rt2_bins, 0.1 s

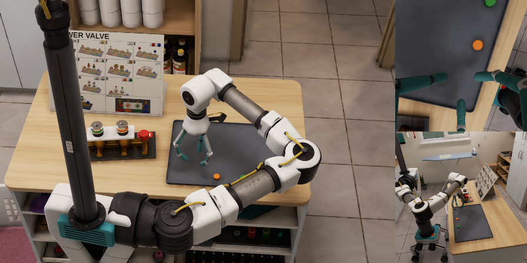R 471 -168 85, 0 1 -100, -99 13 0, 50, tips 0 -31 199, 27 16 199, -27 16 200. Base. Camera -690 -415 1495, 66 14 -74, 21 -98 1

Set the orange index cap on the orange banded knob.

0 127 115 119 128 128 128 183 128 128 128 128 128 128 128 128 128 128 128 128
